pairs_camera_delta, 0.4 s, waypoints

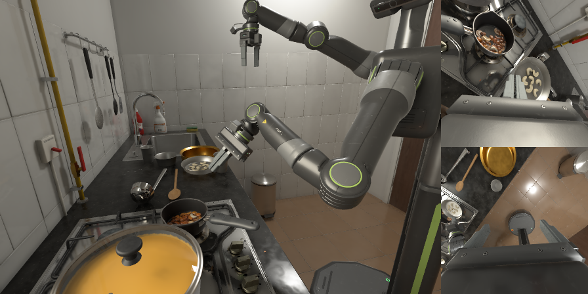R 132 -367 959, 3 95 30, 55 -26 79, 110. L -21 63 687, -65 75 14, -63 -63 45, 3. Camera 425, -3 -95 -30

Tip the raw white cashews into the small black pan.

R: position x=+0 y=+0 z=+0 | L: position x=-4 y=+6 z=-98 rotation rx=-1.3 ry=-14.2 rz=-4.8 grip=-3
